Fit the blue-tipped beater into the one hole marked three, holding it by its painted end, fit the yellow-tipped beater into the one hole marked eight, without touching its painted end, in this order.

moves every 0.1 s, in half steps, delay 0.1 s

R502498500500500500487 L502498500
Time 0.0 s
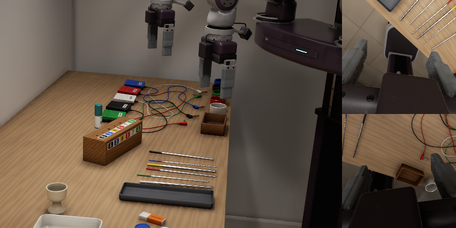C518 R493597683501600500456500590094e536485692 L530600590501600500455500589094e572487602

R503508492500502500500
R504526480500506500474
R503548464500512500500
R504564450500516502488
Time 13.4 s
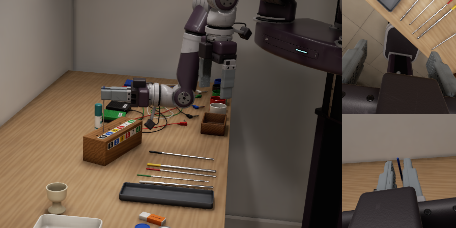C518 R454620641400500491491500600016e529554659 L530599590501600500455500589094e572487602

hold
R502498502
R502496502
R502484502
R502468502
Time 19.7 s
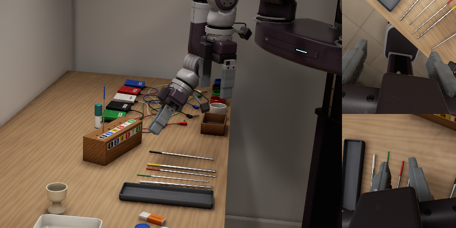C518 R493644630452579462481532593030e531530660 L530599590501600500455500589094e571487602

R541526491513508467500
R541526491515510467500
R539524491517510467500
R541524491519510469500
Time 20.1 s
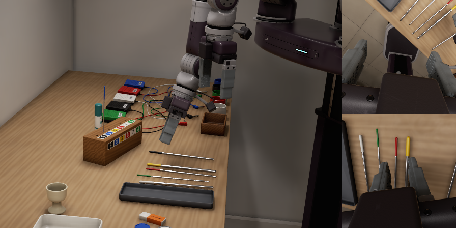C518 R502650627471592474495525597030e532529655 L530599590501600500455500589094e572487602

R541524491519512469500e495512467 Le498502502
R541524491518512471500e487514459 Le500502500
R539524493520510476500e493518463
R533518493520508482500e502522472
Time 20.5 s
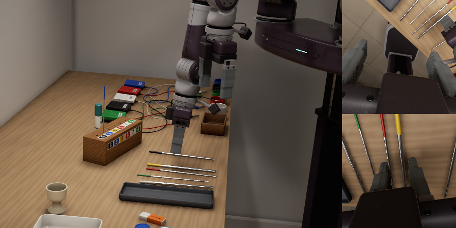C518 R510656626491599490508511599030e531531648 L530599590501600500455500589094e572488602

R524512496515508485500
R516506499509504491500
R508502501502502496500
hold
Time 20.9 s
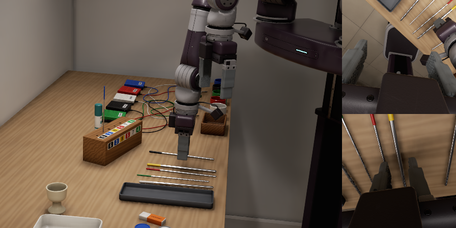C518 R514659625499600501512500599030e532535644 L530599590501600500455500589094e572488602

hold
R498512502500500500487
R498528504
R500534504
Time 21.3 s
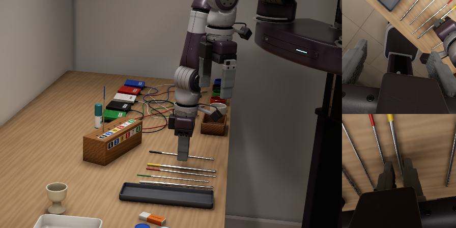C518 R514661625500600501513499599017e531537644 L530599590501600500455500589094e572488602

R500532502
R500526502
R502518502
R502508502
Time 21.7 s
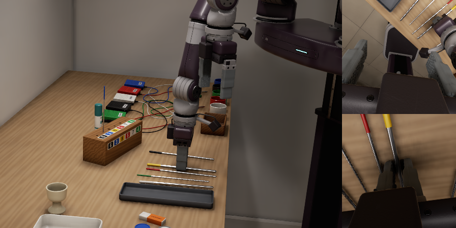C518 R514668626500600501513499599017e531544644 L530599590501600500455500589094e572488602

hold
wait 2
R502500502500500500483
hold
hold
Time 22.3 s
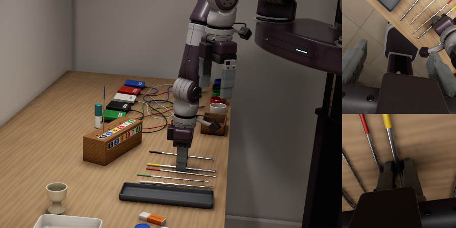C518 R514668626500600501513499599017e531545644 L530600590501600500455500589094e572488602

hold
hold
hold
R502488502
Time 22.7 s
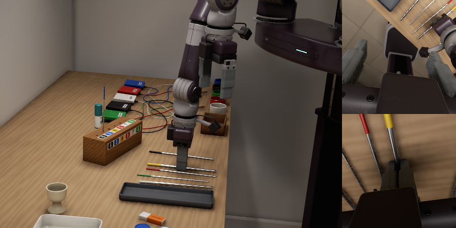C518 R514668626500600501513499599007e531545644 L530599590501600500455500589094e572488602

R500468502498500502500
R492450505493498507500
R481446510487494515500
R473452514480490520500
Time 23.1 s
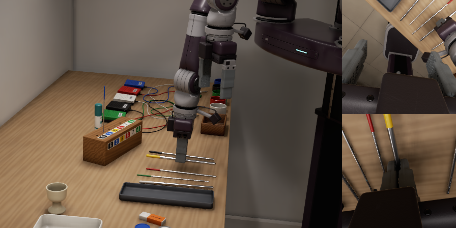C518 R512661626496600497511504599007e531538645 L530600590501600500455500589094e572488602

R464460517480490524500
R462464519480490528500
R462464519481490531500
R464464517483490531500
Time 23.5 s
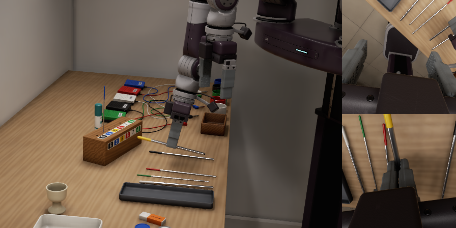C518 R505652629478595479501521598007e529529651 L530599590501600500455500589094e572488602

R466464517485490533500
R466464519487492533500
R466464519487492533500
R464464519489492535500
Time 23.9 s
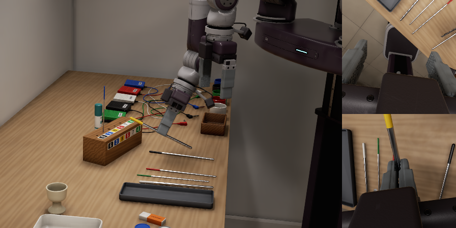C518 R497644633458585467487531594007e527526656 L530599590501600500455500589094e572488602

R466464517491494535500
R466464519493496536500
R466464519495498538500
R468464519497500538500
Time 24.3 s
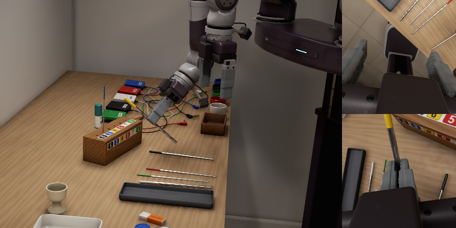C518 R489636637440569459475532591007e526527661 L530599590501600500455500589094e572488602

R470466520499502536500
R470466520501504536500
R470466520503508536500
R472466520505512537500
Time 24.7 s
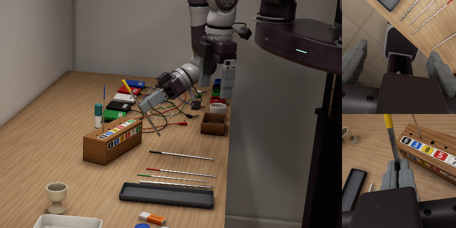C518 R482629641423549460468524592007e525531663 L530599590501600500455500589094e572488602

R474466520505514535500
R474468520505516533500
R472468520505518533500
R468474517507518531500
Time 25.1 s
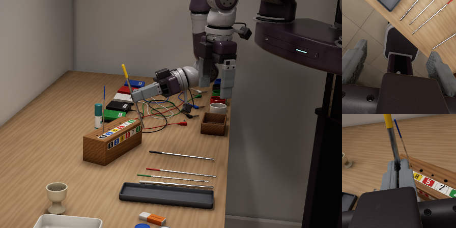C518 R475622645409529471473512596007e527535661 L530599590501600500455500589094e572488602

R459480515507520531500
R449484510506522529500
R443490505506524527500
R452502502504520520500
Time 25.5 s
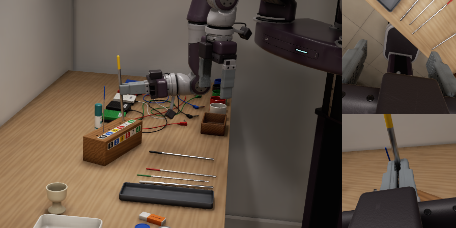C518 R464618648401508486486502599007e527543659 L530599590501600500455500589094e572488602

R472518500501512510500
R488520501500506504500
hold
R502502500500500500500
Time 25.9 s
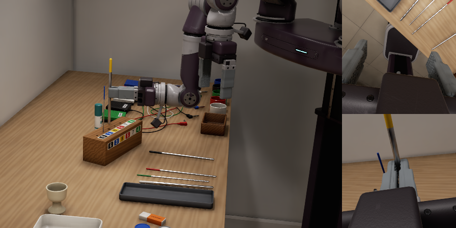C518 R458621649400500495495500600007e526552658 L530600590501600500455500589094e572488602

hold
hold
hold
R502504498
R502510498
